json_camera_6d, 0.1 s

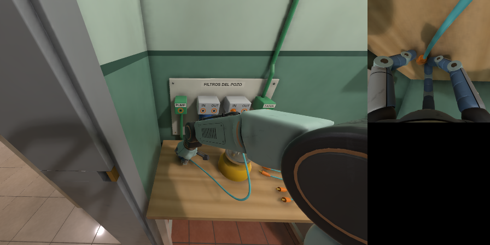R -7 179 630, -22 59 78, -80 34 -49, 18, tips 0 -35 147, 5 3 144, -9 4 147. Base. Camera 523, 0 -82 -57
{"arm": {"position": [-0.007, 0.179, 0.630], "rotation": [0.553, 0.734, -0.395, -0.803, 0.342, -0.488], "gripper": 0.018, "thumb": [0.000, -0.035, 0.147], "index": [0.005, 0.003, 0.144], "middle": [-0.009, 0.004, 0.147]}, "base": [0.000, 0.000, 0.000]}

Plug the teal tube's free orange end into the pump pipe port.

{"arm": {"position": [-0.006, 0.179, 0.628], "rotation": [0.553, 0.734, -0.395, -0.803, 0.342, -0.488], "gripper": 0.017, "thumb": [0.000, -0.034, 0.146], "index": [0.004, 0.002, 0.144], "middle": [-0.009, 0.004, 0.147]}, "base": [0.000, 0.000, 0.000]}
